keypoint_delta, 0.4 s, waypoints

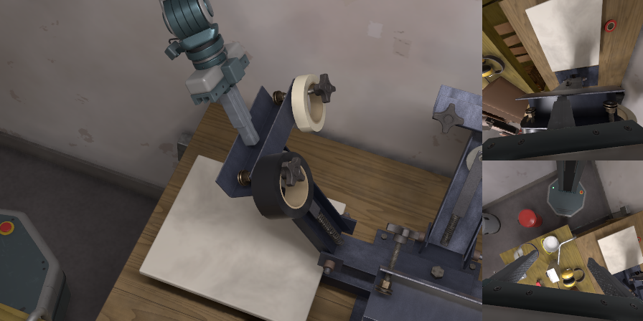R -421 898 498, 0 100 0, 79 0 61, 128. L 57 1063 791, 44 81 -39, 47 16 87, 0. Camera 1556, 3 82 57, 100 -4 0

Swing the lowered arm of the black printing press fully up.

R500500500500500501500500501 L530481488493505504493505504
